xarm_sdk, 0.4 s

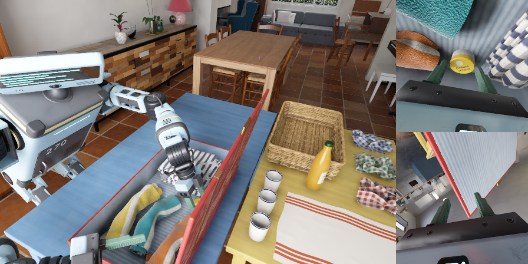R 771 -339 283, 73 68 -1, -66 71 26, 57. L 728 26 45, 41 0 -91, 0 100 0, 67. Base. Camera 967 -540 740, -35 77 -54, 90 44 4
right.set_servo_cartesian([771.3, -339.4, 282.5, 91.2, 74.7, 134.0])
right.set_gripper_position(441)
left.set_servo_cartesian([727.9, 26.0, 45.2, -179.8, 24.4, 180.0])
left.set_gripper_position(521)
base.move(0.0, 0.0, 0.0)

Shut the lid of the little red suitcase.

right.set_servo_cartesian([771.2, -339.4, 282.6, 91.1, 74.8, 133.9])
left.set_servo_cartesian([694.9, 26.5, 119.8, -179.8, 24.2, 180.0])
base.move(-0.2, 0.2, 0.0)
